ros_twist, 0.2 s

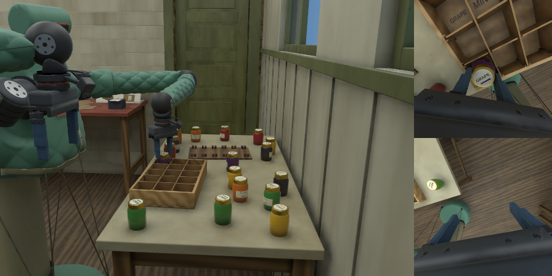R 484 -625 313, 0 0 -100, 0 -100 0, 110. L 532 41 89, 0 0 -100, -63 -78 0, 46. Base. Camera 893 -1303 526, -13 96 -26, 99 14 0

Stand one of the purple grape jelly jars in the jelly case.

right_twist: {linear: {x: 0.000, y: 0.000, z: 0.000}, angular: {x: 0.00, y: 0.00, z: 0.00}}
right_gripper: {position: 0.110}
left_twist: {linear: {x: 0.001, y: -0.005, z: -0.020}, angular: {x: 0.00, y: 0.00, z: 0.00}}
left_gripper: {position: 0.070}
cmd_vel: {linear: {x: 0.000, y: 0.000}, angular: {z: 0.00}}
